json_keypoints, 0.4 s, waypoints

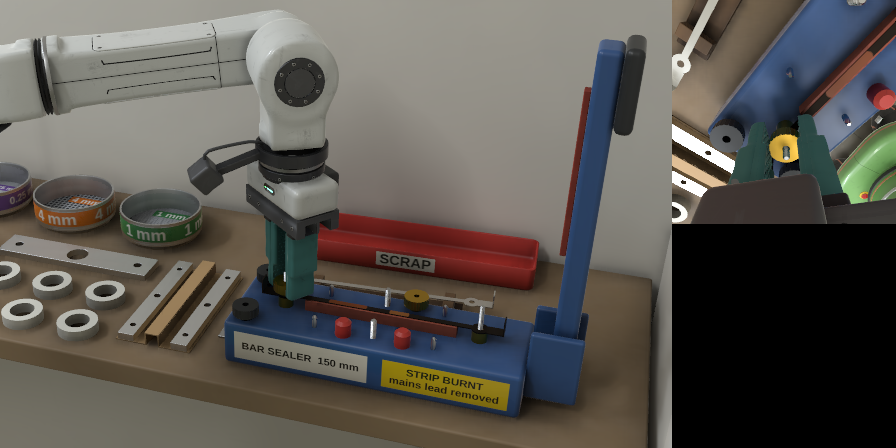R 777 -295 80, 0 0 -100, -76 -65 0, 23. Camera -92 -416 618, 88 8 -48, 10 -99 3
{"arm": {"points": [776.5, -295.7, 199.6, 793.1, -281.5, 79.6, 760.2, -309.4, 79.5]}}

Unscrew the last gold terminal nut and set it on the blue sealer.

{"arm": {"points": [774.3, -296.9, 199.9, 803.0, -290.9, 80.0, 746.1, -303.0, 79.9]}}
